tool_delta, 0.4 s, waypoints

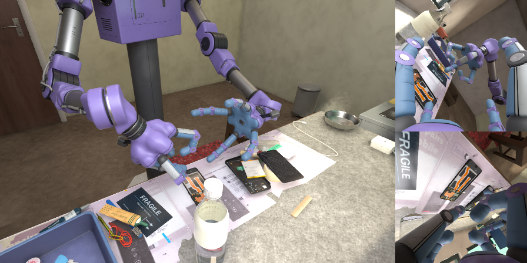R -42 432 492, 55 81 20, 76 -59 28, 15, tips 0 0 179, 34 0 132, 0 34 132, -35 0 132. L 66 371 578, -74 -4 -68, 19 -97 -16, 195, tips 0 110 179, 110 0 179, 2 -119 175, -110 0 179. Camera 547, 0 53 85, 100 0 0

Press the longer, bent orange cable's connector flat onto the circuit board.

R503497491500501500501t500500501i500500501m500500500r500500500 L505515486500500500500t500500500i500500500m498509503
